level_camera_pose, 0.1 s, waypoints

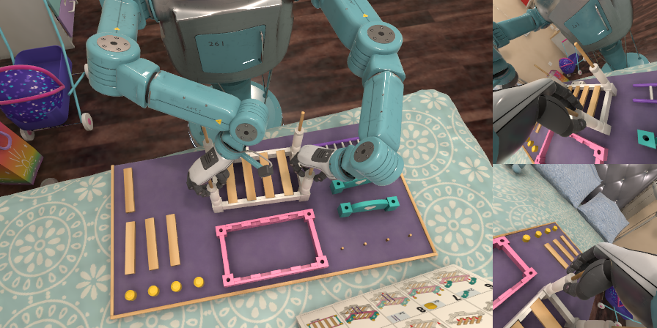R -105 712 297, 0 100 0, -94 0 -34, 17, tips 15 31 124, 24 62 126, 6 63 125. L 127 712 329, 0 100 0, 85 0 -53, 17, tips 14 -30 124, 24 -61 125, 6 -63 125. Base. Camera 876, -3 89 45, 100 3 0
R474678324500600500406500466017t500500500i500500500m500500500 L532678332500600500585500447017t500500500i500500500m500500500 B500500500

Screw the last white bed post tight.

R474678325500600500418500443018t500498500i500501500m500501500 L532678332500600500596500471019t500502500i500499500m500499500 B500501500
